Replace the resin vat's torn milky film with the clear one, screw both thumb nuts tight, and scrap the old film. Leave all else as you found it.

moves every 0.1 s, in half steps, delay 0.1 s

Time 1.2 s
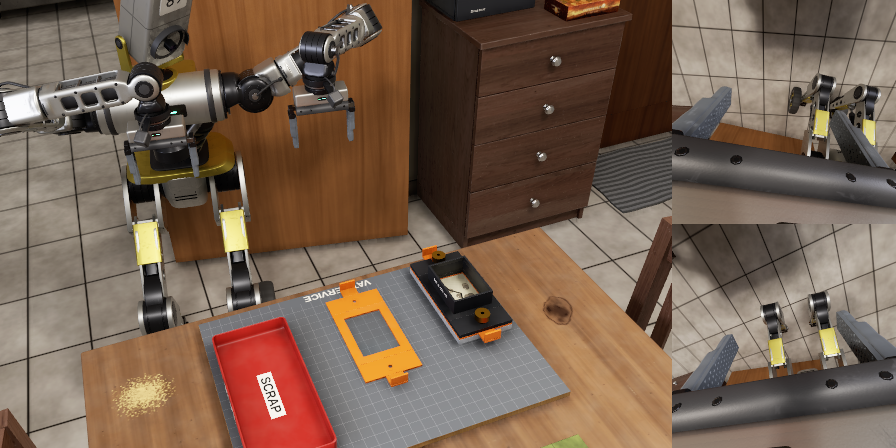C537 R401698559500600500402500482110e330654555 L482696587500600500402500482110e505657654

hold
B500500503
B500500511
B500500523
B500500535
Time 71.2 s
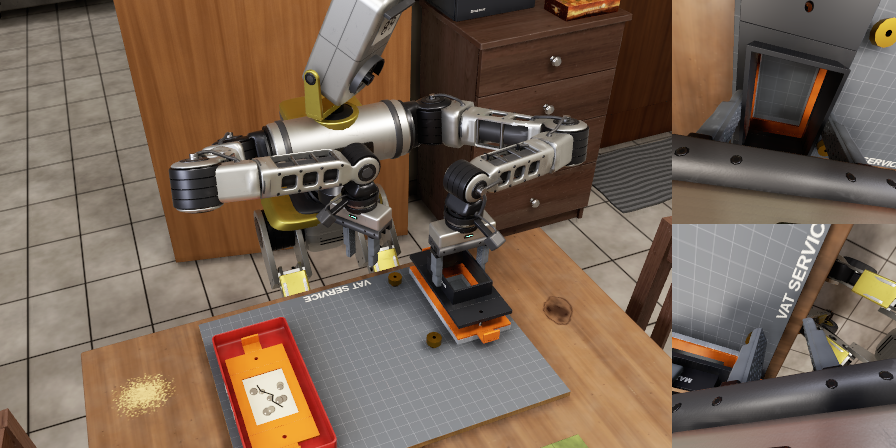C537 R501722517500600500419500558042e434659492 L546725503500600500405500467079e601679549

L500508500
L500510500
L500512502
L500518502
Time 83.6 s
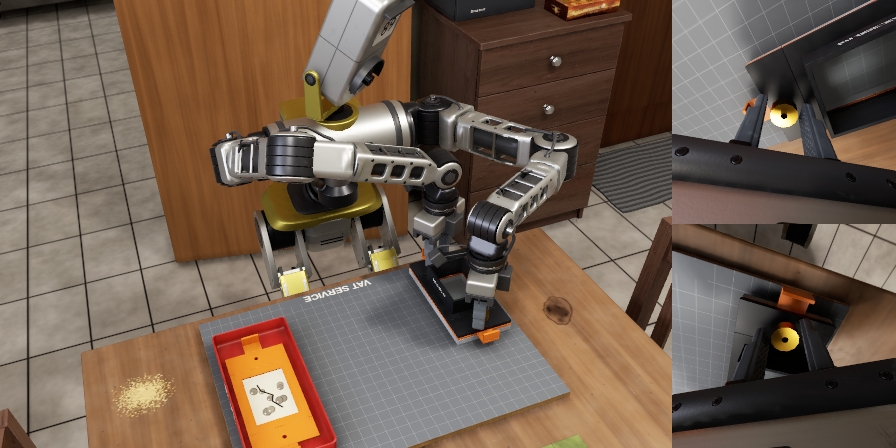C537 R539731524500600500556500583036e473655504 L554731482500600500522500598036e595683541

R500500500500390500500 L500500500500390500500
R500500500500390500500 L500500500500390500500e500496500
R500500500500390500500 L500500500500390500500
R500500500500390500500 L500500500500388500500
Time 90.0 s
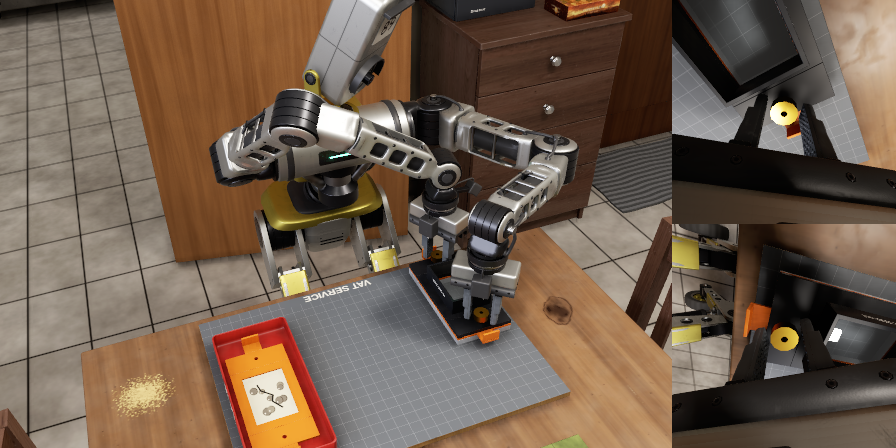C537 R539731524500600500576500435036e475643515 L554731482500600500595500468037e595685541

R500500500500392500500 L500500500500392500500
R500500500500390500500 L500500500500390500500
R500500498500390500500 L500500500500390500500e500496500
R500498498500390500500 L500500500500390500500
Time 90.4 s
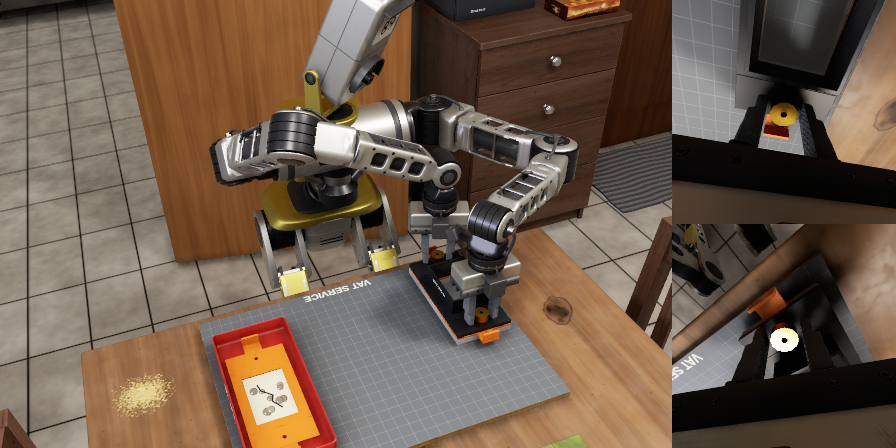C537 R539731524500600500600500506036e474649508 L554731482500600500591500542037e595684541

R500500500500390500500 L500500500500390500500
R500500500500390500500 L500502500500390500500e498492500
R500500500500390500500 L500500500500390500500
R500500500500390500500 L500498500500388500500
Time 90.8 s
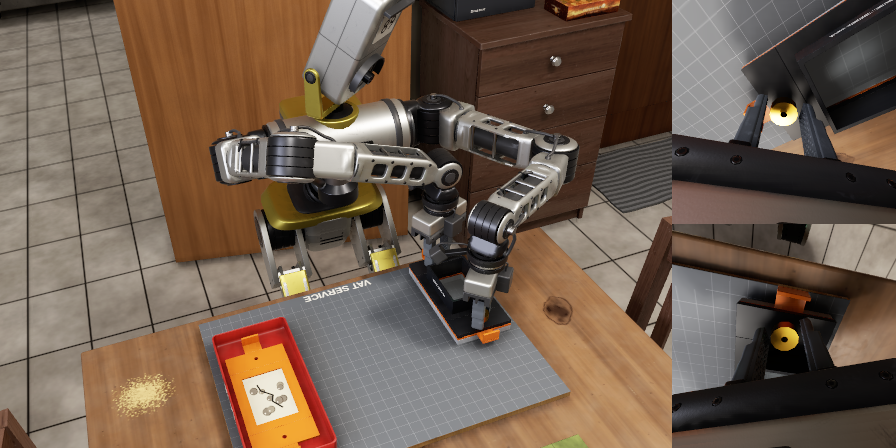C537 R539731524500600500564500577036e473656503 L554731482500600500532500595037e595683541

R500500500500390500500e499520488 L500498500500388500500
R500500500500390500500 L500500500500390500500
R500500500500390500500 L500500500500390500500
R500500500500390500500 L500500500500390500500e500496500
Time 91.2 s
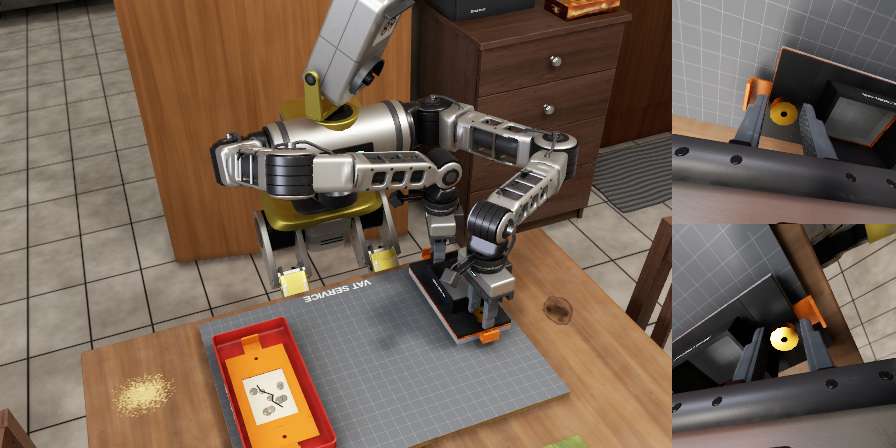C537 R539731524500600500489500599036e472661500 L554731482501600500452500588037e595683541

R500500500500390500500 L500500500500390500500
R500500502500390500500 L500500500500390500500e500490502
R500502500500390500500 L500502500500390500500
R500500500500390500500 L500498500500390500500
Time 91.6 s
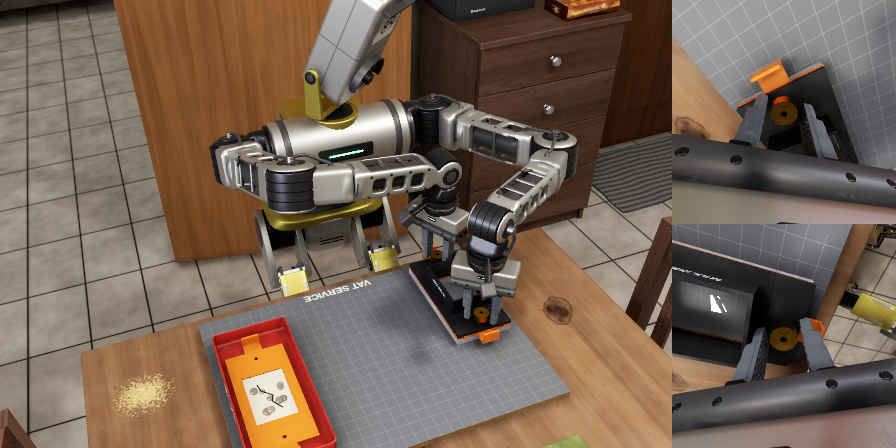C537 R539731524500600500420500560036e472666498 L554731482500600500403500526037e595682541

R500498500500390500500 L500498500500390500500
R500500500500390500500e502512496 L500500500500390500500e502494502
R500500500500390500500 L500500500500390500500
R500500500500390500500 L500500500500390500500
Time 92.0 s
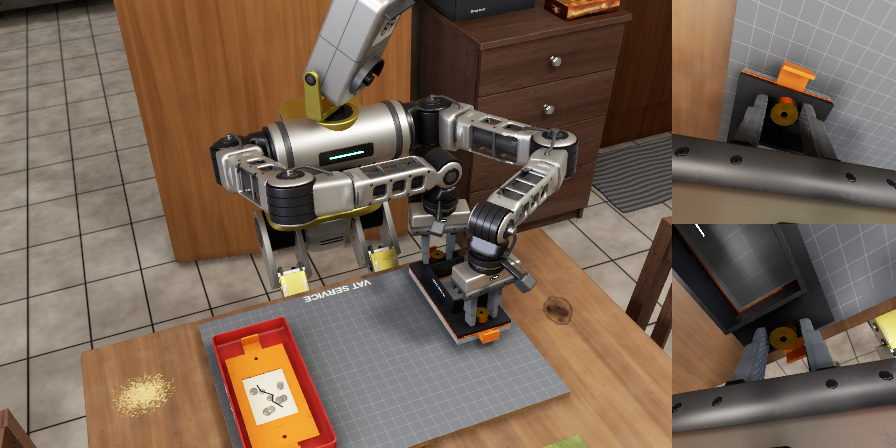C537 R539731524500600500401500483036e472671496 L554731482500600501415500448037e595681541

R500500500500390500500 L500502500500390500500e502492504
R500500498500390500500 L500500500498390500500
R500500500500390500500 L500498500498390500500
R500500500500414500500 L500500500500414500500
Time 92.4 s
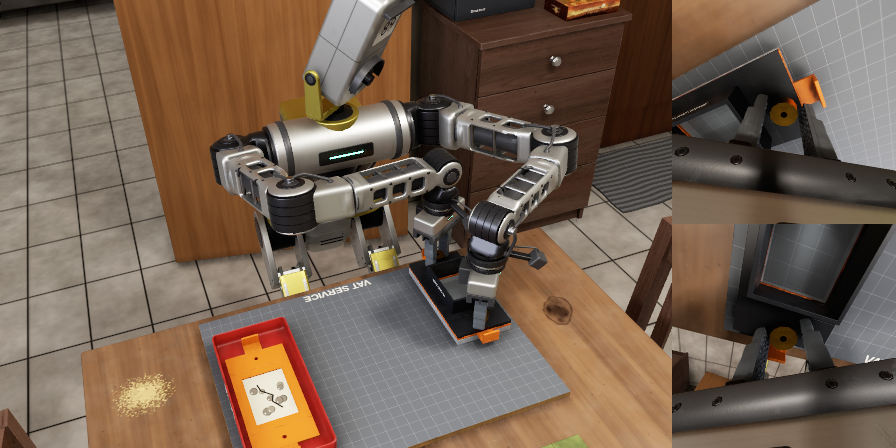C537 R539731524500600500445500417036e472674496 L554731482500600500479500402037e595679541

R500500500500456500500 L500500500500456500500
hold
hold
R500500500500502500464 L500500500500502500463
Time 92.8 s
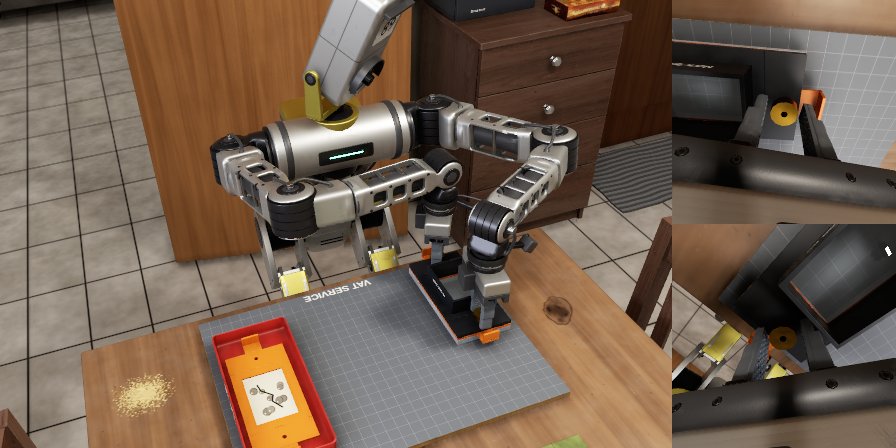C537 R539731524500600500481500402036e473676495 L554731482500600500519500402037e595679541

hold
R500500500
hold
R500500500498524500500 L500500500500524500500
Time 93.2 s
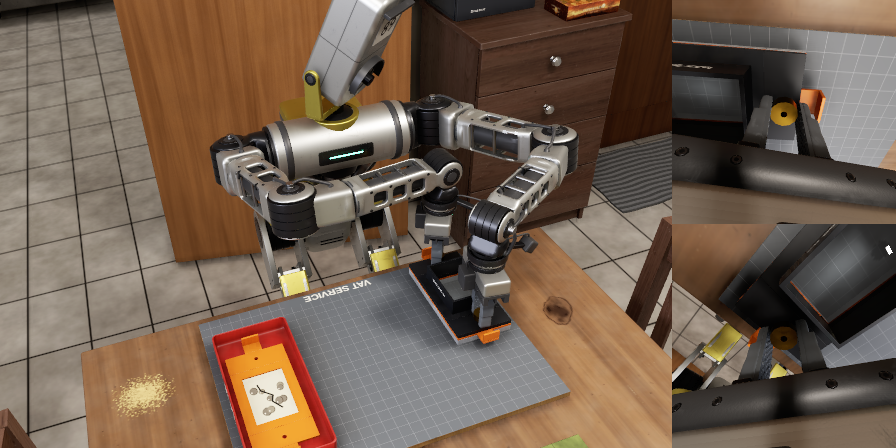C537 R539731524500600501480501402027e473676495 L554731482500600500518500402027e595679541

R500500500498568500500 L500500500500566500500
R500500500500598500500 L500500500500598500500e500500500
R500500500500608500500 L500500500502610500500
R500500500500610500500e501478506 L500500500502610500500
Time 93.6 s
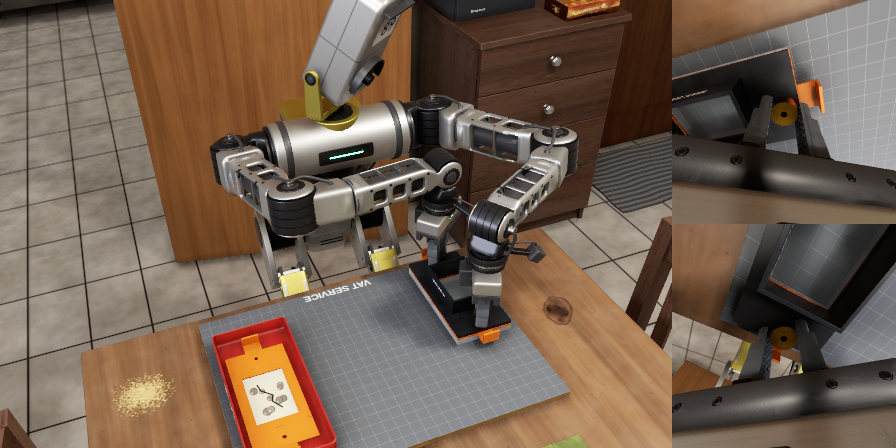C537 R539731524500600500442500418027e472675496 L554731482500600500477500403027e595680541

R500500500500610500500 L500500500500610500500
R500500500500610500500 L500500502500610500500
R500500500500610500500 L500500502500610500500e500498500
R500500500500610500500 L500500502500610500500
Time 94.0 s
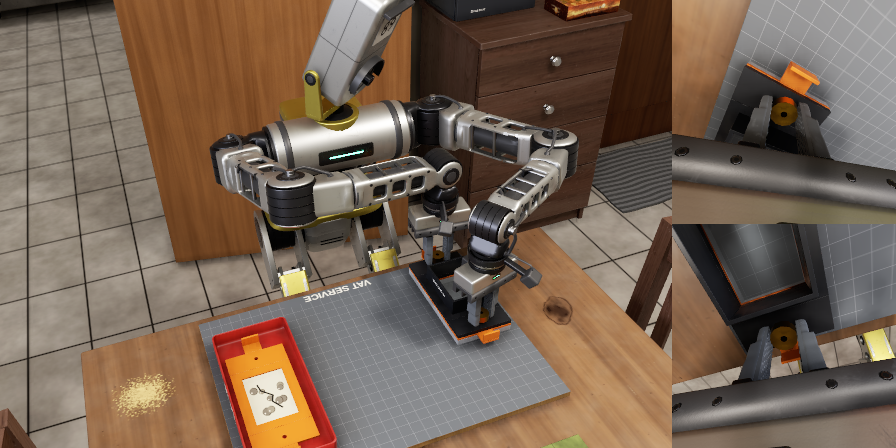C537 R539731524500600500401500486027e472670497 L554731482500600500414500450027e595682541

R500500500500610500500 L500500500500612500500
R500500500500612500500 L500500500500612500500
R500500500500612500500e501474510 L500500502500610500500
R500500500500610500500 L500500502500610500500
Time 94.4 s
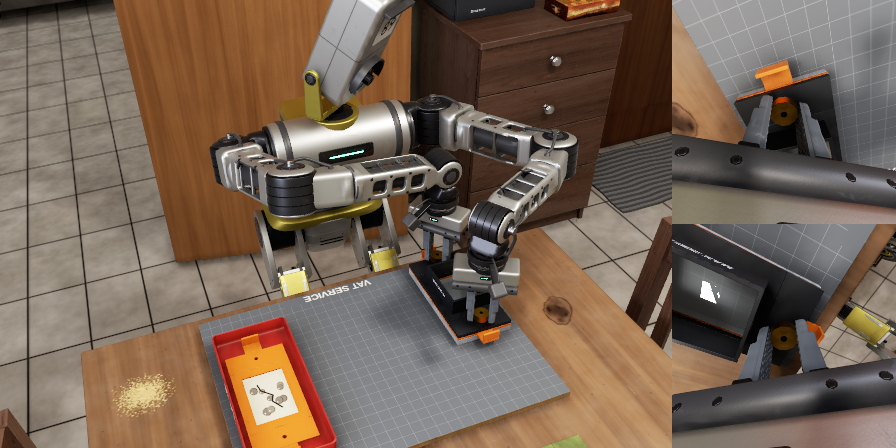C537 R539731524500600500422500562027e472667498 L554731482500600500404500529027e595682541

R500500500500610500500 L500500500500610500500e500500500
R500500500500610500500 L500500500500610500500
R500500500500610500500 L500500500500610500500
R500500500500610500500 L500500500500610500500e500500500
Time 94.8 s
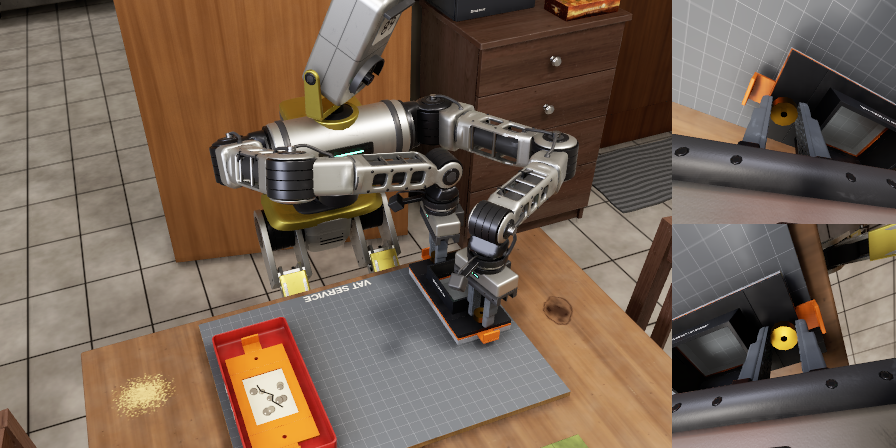C537 R539731524500600500492500600027e473661500 L554731482500600500455500589027e595683541

R500500500500610500500 L500500500500610500500
R500500500500610500500 L500500500500610500500
R500500500500610500500e502468522 L500500500500612500500
R500500500500610500500 L500500500500612500500e500500500
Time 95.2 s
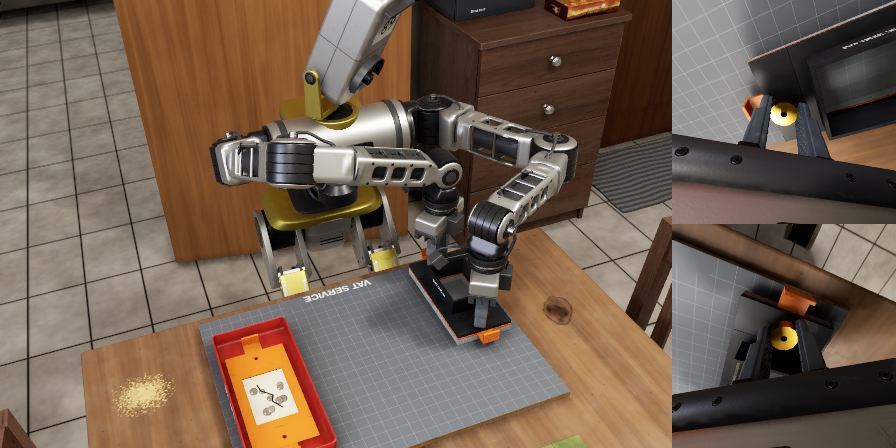C537 R539731524500600500567500575027e473656503 L554731482500600500533500594027e595684541

R500500500500610500500 L500500500500610500500
R500500500500610500500 L500500500500610500500
R500500500500610500500 L500500500500610500500
R500500500500610500500 L500500500500610500500e502500502
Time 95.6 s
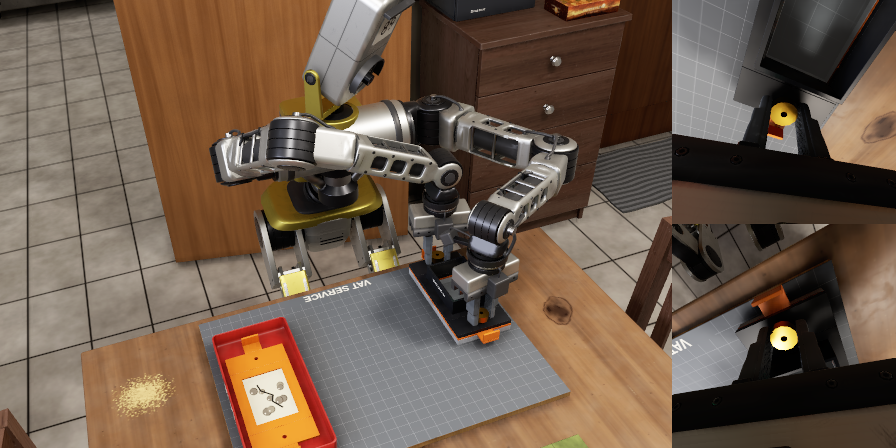C537 R539731524500600500600500503027e474649508 L554731482500600500592500540027e595684541

R500500500498610500500 L500500500500610500500
R500500500498586500500 L500500500500586500500
R500500500500542500500 L500500500500544500500
R500500500500512500500
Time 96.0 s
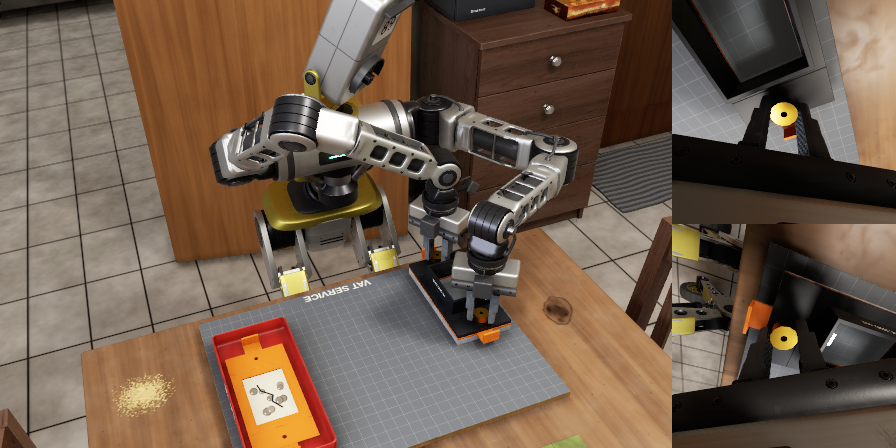C537 R539731524500600500575500434027e475644514 L554731482500600500594500467027e595685541

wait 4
L500502500
hold
hold
R500500500500500500510 L500502500500500500510
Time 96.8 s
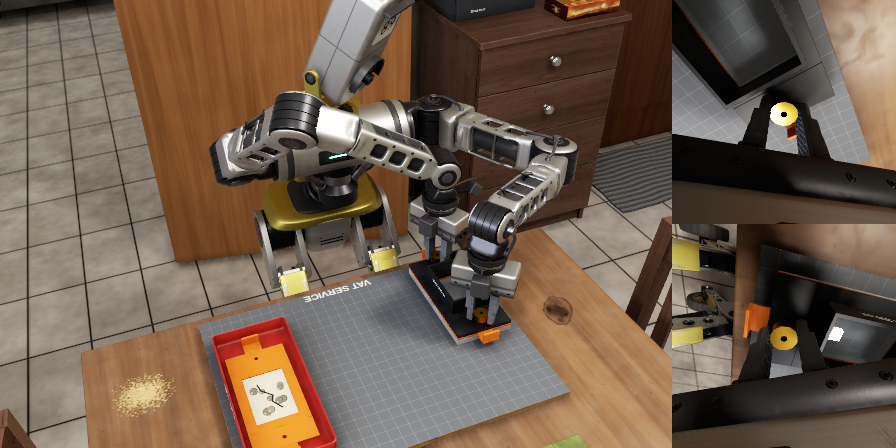C537 R539731524500600500572500430027e475643515 L554731482500600500593500462027e595685541

R500500500500500500509 L500502500500500500509
hold
hold
R500500500500476500500 L500500500500476500500
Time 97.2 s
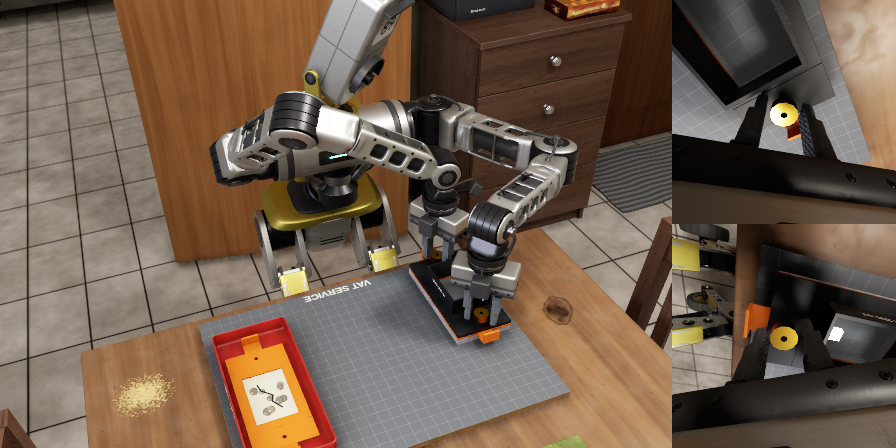C537 R539731524500600500571500430036e475643515 L554731482500600500593500462036e595685541

R500500500500436500500 L500500500500436500500e500494500
R500500500500406500500 L500500500500408500500
R500500500500396500500 L500498500500398500500
R500500500500396500500 L500500500500396500500e500494502
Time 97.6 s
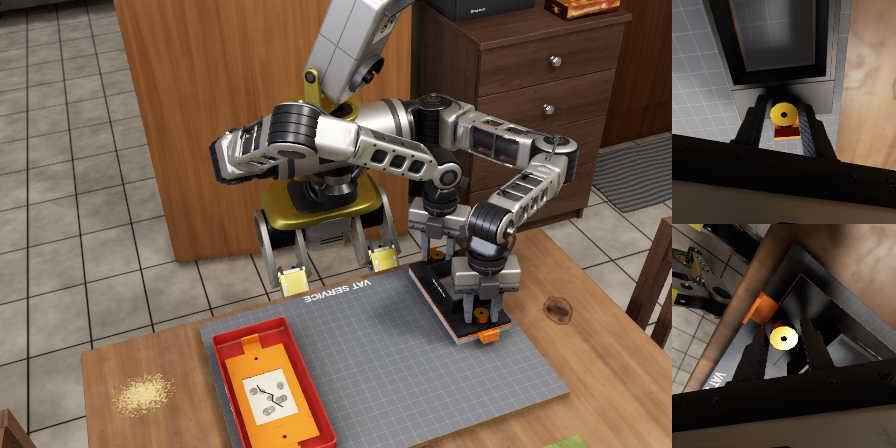C537 R539731524500600500596500473036e475646511 L554731482500600500599500510036e595684541

R500500498500396500500 L500500500500394500500
R500500500500396500500 L500498500500394500500
R500498500500396500500e498520480 L500498500500396500500
R500500500500396500500 L500502500500396500500
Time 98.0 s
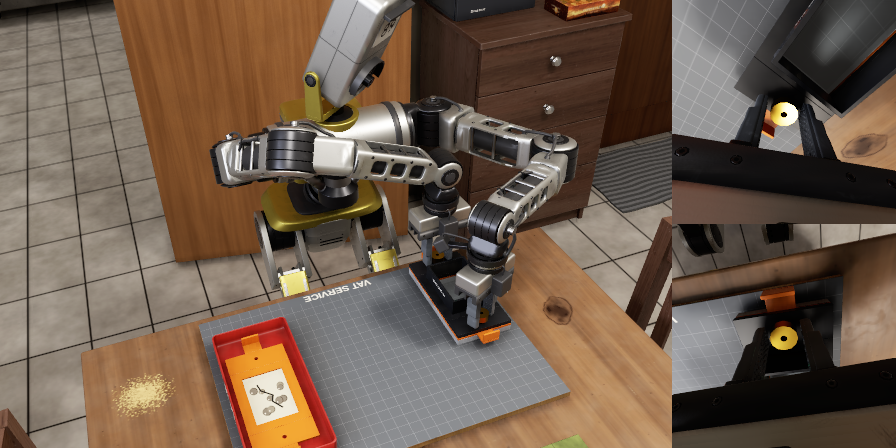C537 R539731524500600500588500548036e473653506 L554731482500600500564500577036e595684541

R500502500500396500500 L500500500500396500500
R500502500500396500500 L500500500500396500500
R500500500500396498500 L500500500500396500500e498496498
R500500500500396500500 L500500500500396500500
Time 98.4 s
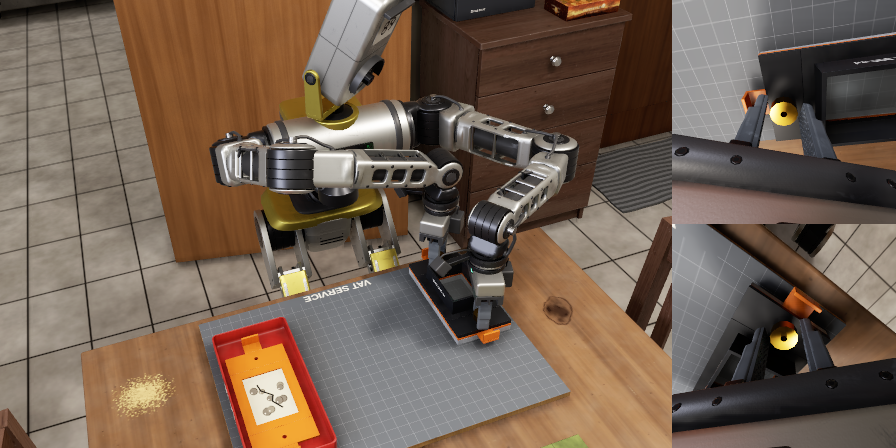C537 R539731524500600500530500595036e473659502 L554731482500600500492500600036e595684541

R500500500500396500500 L500500500500396500500
R502500500500396500500 L500500500500396500500e498492500
R500500500500396500500e499520492 L500500500500396500500
R500498500500396500500 L500498500500394500500
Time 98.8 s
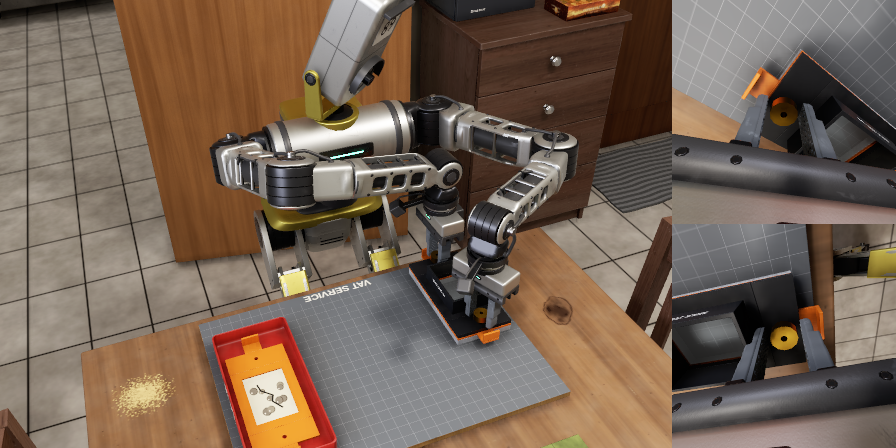C537 R539731524500600500455500589036e472664499 L554731482500600500425500566036e595683541

R500500500500396500500 L500498500500394500500
R500502500500396500500 L500502500500396500500
R500500500500396500500 L500500500500396500500
R500498500500396500500 L500500500500396500500
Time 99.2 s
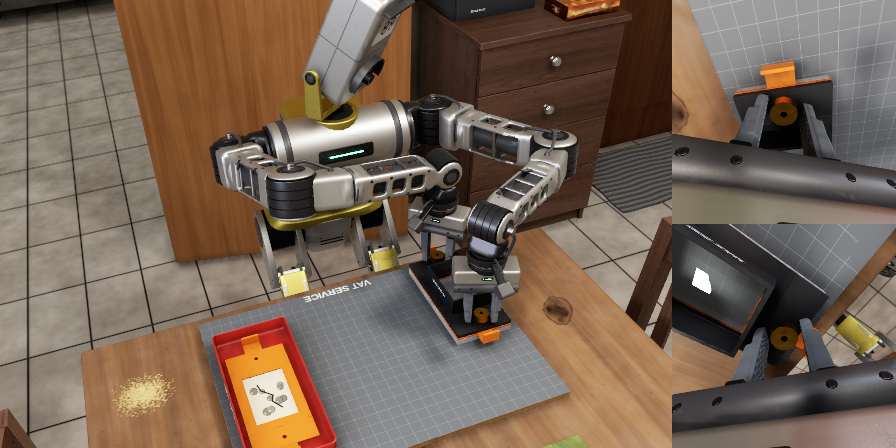C537 R539731524500600500406500533036e472668497 L554731482500600500400500495036e595682541

R500500500500396500500 L500500500500396500500e500490502
R500500500500396500500 L500500500500396500500
R500500500500396500500e502510498 L500498500500396500500
R500500500500396500500 L500500500500396502500
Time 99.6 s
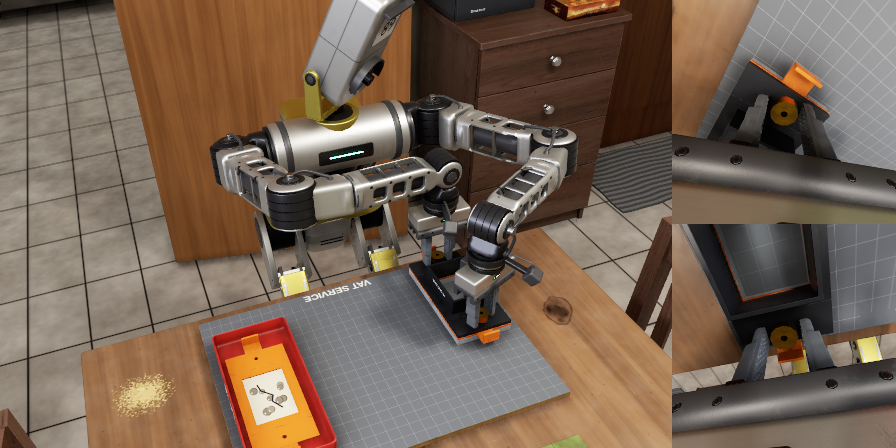C537 R539731524500600500409500458036e472672496 L554731482500600500432500427036e595680541

R500500500500396500500 L500500500500396500500
R500500500500418500500 L500500500500418500500
R500500500498460500500 L500500498500458500500
L500500500
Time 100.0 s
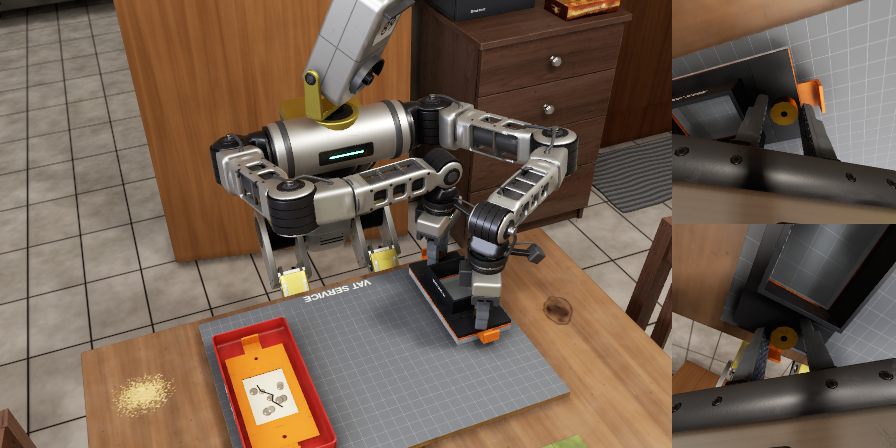C537 R539731524500600500453500412036e473675496 L554731482500600500490500401036e595680541

R500500500500498500500
R500500500500500500464 L500500500500502500464
hold
hold
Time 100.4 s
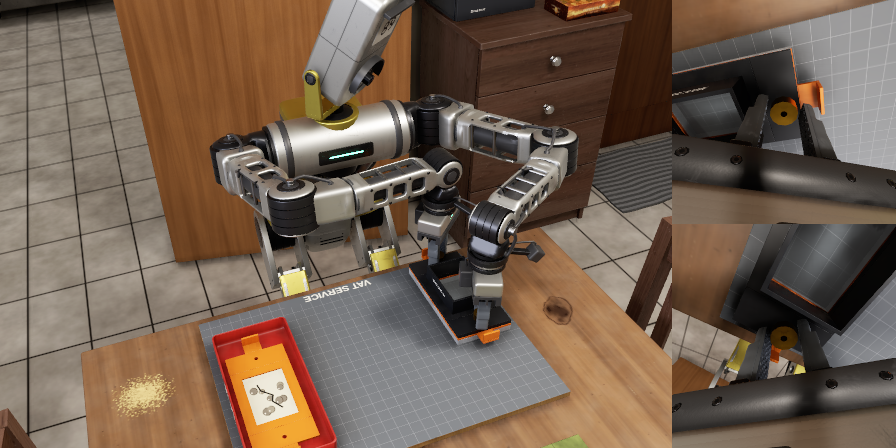C537 R539731524500600500454500411027e473675496 L554731482500600500491500400027e595680541

hold
R500500500500522500500 L500500500500522500500
R500500500500564500500 L500500500500564500500e500500500
R500500500500594500500 L500500500500594500500
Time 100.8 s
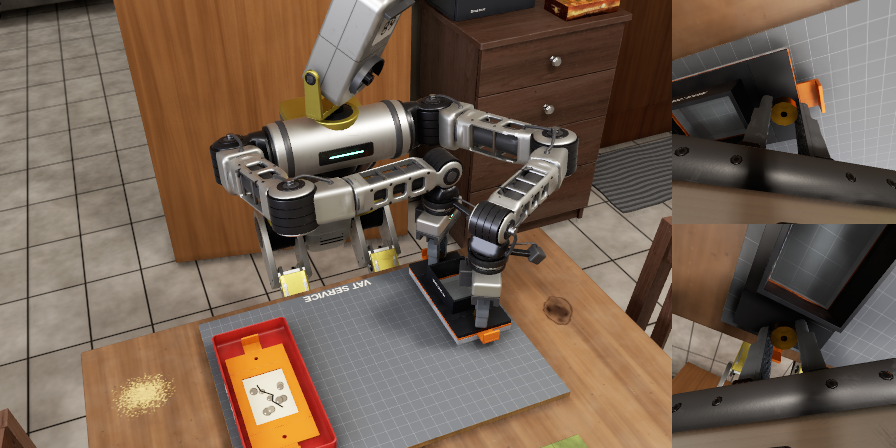C537 R539731524500600500444500417026e473675496 L554731482500600500479500402026e595681541

R500500500500604500500 L500500500500604500500
R500500500502604500500 L500500500500604500500e500502500
R500500500502604500500 L500500500500604500500
R500500500500604500500e499478506 L500500500500604500500
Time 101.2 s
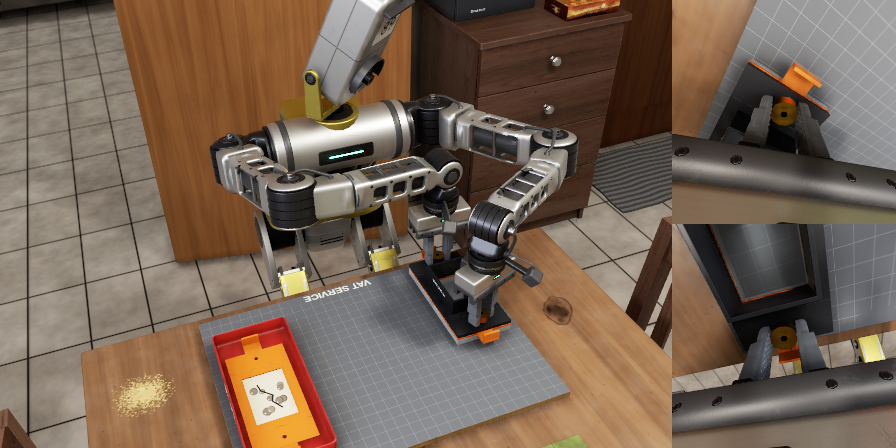C537 R539731524500600500402500478026e472672496 L554731482500600501417500444026e595681541

R500500500500604500500 L500500500500604500500
R500500500500604500500 L500500500500604500500
R500500500500604500500 L500500500500606500500e500500500
R500500500500604500500 L500500500500606500500
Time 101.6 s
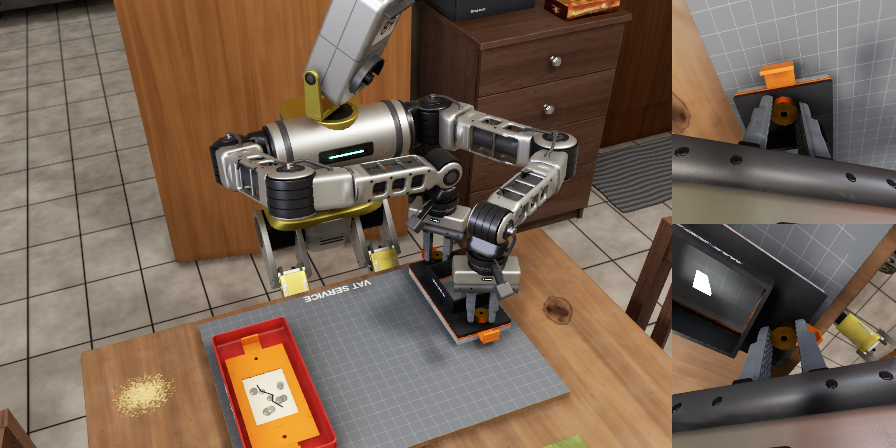C537 R539731524500600500415500552026e472668497 L554731482500600500401500517026e595682541

R500500500500606500500 L500500500500604500500
R500500500500606500500 L500500500500604500500
R500500500500604500500 L500500500500604500500e500500500
R500500500500604502500e503472514 L500500500500604500500
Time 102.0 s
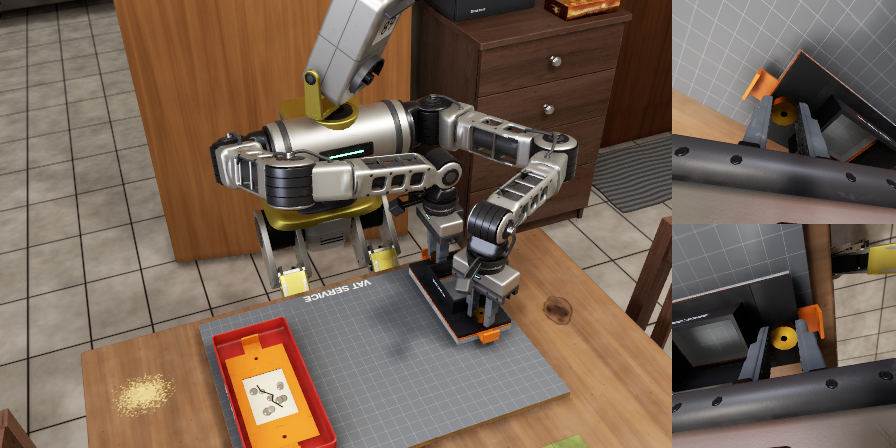C537 R539731524500600500476500597026e472664499 L554731482500600500441500581026e595683541

R500500500500604502500 L500500500500604500500
R500500500500604500500 L500500500500604500500
R500500500500604500500 L500500500500606500500
R500500500500604500500 L500500500500606500500e500498500
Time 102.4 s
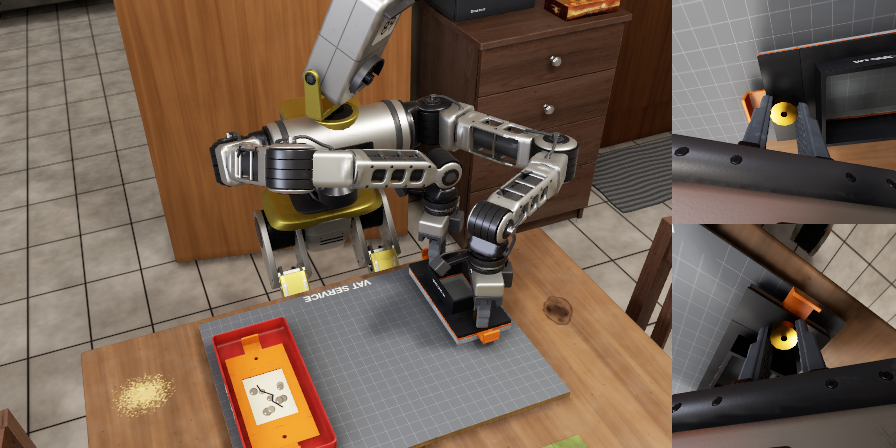C537 R539731524500600500550500587026e473658502 L554731482500600500514500599026e595683541

R500500500500604500500 L500500500500604500500
R500500500500604500500 L500500500500604500500
R500500500500606500500 L500500500500604500500
R500500500500606500500e507468529 L500500500500604500500e498500500
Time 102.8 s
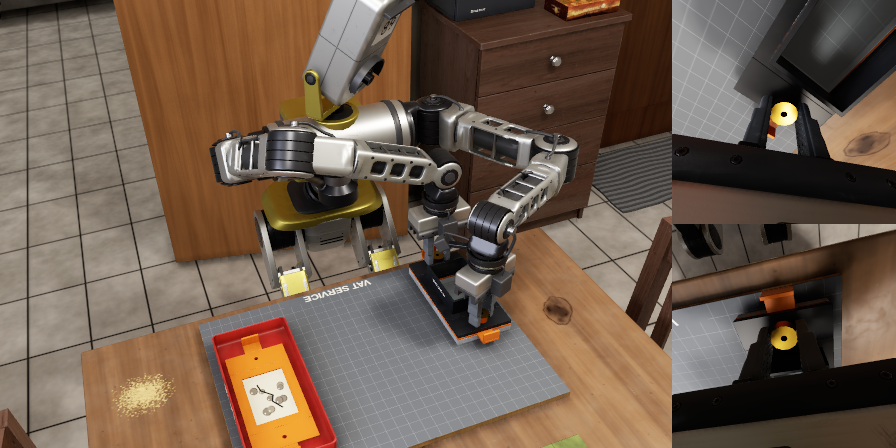C537 R539731524500600500596500527026e473653505 L554731482500600499579500561026e595684541

R500500500500604500500 L500500500500604500500
R500500500500604500500 L500500500500606500500
R500500500500604500500 L500500500500606500500
R500500500500580500500 L500500500500582500500e500498500
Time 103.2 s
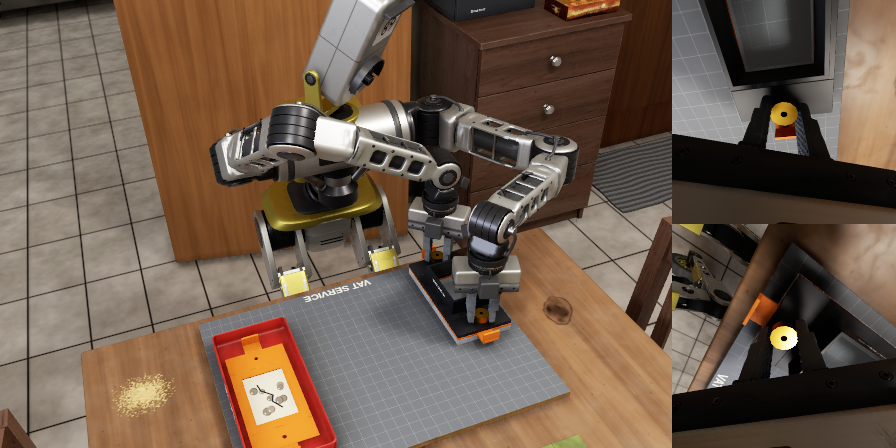C537 R539731524500600500588500452026e474647511 L554731482500600500599500488026e595685541

R500500500500540500500 L500500500500540500500
hold
hold
R500500500500500500510 L500500500500500500510
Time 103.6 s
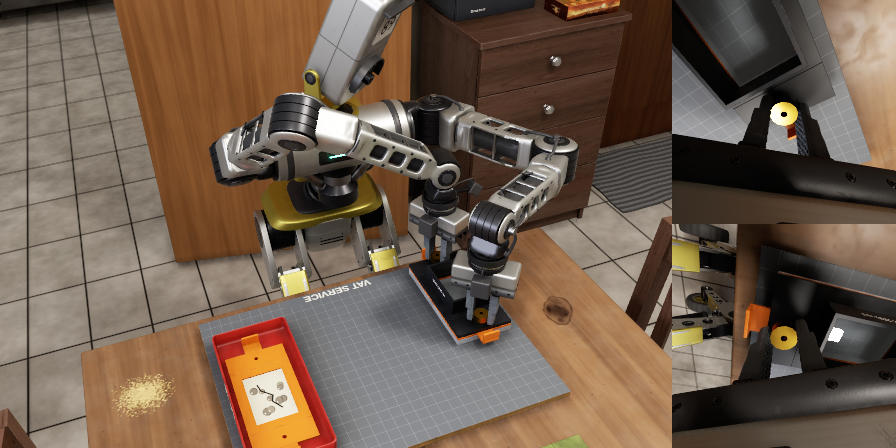C537 R539731524500600500572500430026e475644514 L554731482500600500593500462026e595684541

hold
hold
hold
R500500500500492500500 L500500500500492500500
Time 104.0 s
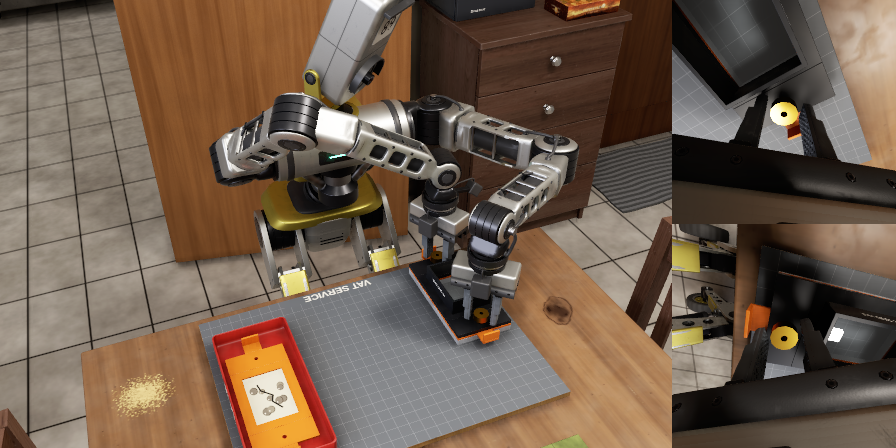C537 R539731524500600500571500430036e475644514 L554731482500600500592500462036e595684541

R500500500500454500500 L500500500500454500500
R500500500500412500500 L500500500500412500500
R500500498500390500500 L500500500500392500500e498498498
R500500500498388500500 L500500500500388500500
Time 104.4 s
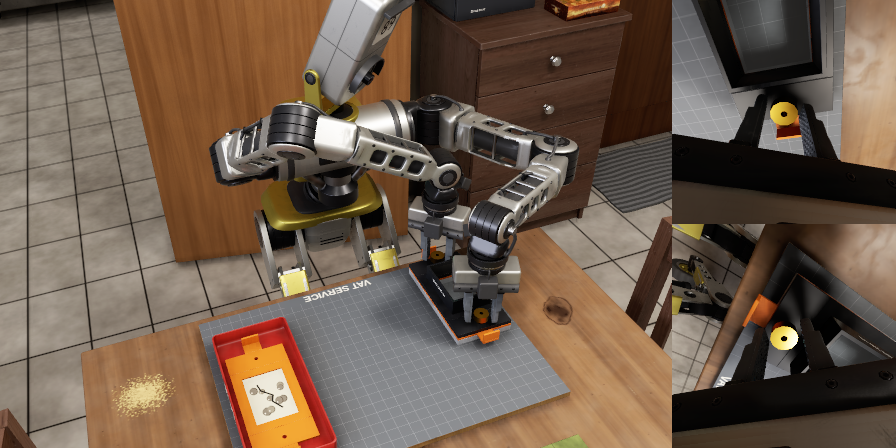C537 R539731524500600500594500467036e474646511 L554731482500600500600500504036e595685541

R500500500498388500500 L500500500500386500500e498494498
R500500500500388500500 L500500500500386500500
R500500498500388500500 L500500500500388500500
R500500500500388500500 L500502500500388500500e498492500
